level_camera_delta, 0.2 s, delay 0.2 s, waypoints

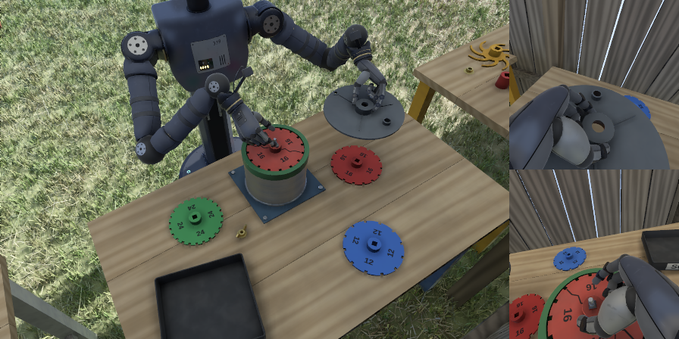R 11 791 747, 69 72 8, 11 0 -99, 35, tips 15 12 125, 15 81 126, 7 44 74, -10 40 66, -21 40 59. L 302 770 850, -36 67 -65, -88 0 48, 30, tips 15 -17 124, 15 -78 125, 6 -45 63, -10 -42 56, -22 -42 51. Base. Camera 1022, -4 79 62, 100 6 0

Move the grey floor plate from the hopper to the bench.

R500533500500499500500t500500500i500500500m500500500r500501498l500500500 L569545471500474499484t504466490i504533491m500500500r500501501l501501501 B500500500
